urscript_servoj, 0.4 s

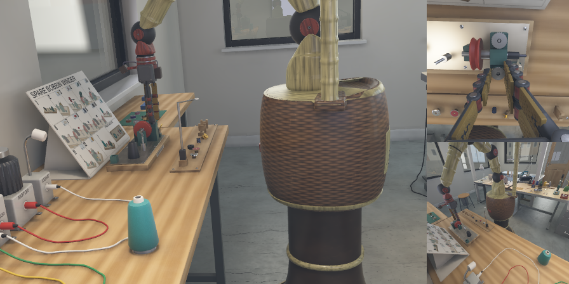R joints 0 16 36 91 0 36 167, 579 -3 110, 0 0 -100, 23 -97 0, 22. Torso joints 249. Base. Camera -76 1525 471, 27 -92 -28, -96 -26 -7
servoj([0.0057, 0.2784, 0.6366, 1.5941, -0.0049, 0.6245, 2.9120])
rq_move(212)
set_torso([0.249])
set_base([0.000, 0.000, 0.0000])

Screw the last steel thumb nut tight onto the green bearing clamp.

servoj([0.0026, 0.2793, 0.6355, 1.5959, -0.0163, 0.6271, 2.3826])
rq_move(183)
set_base([0.000, 0.000, -0.0001])
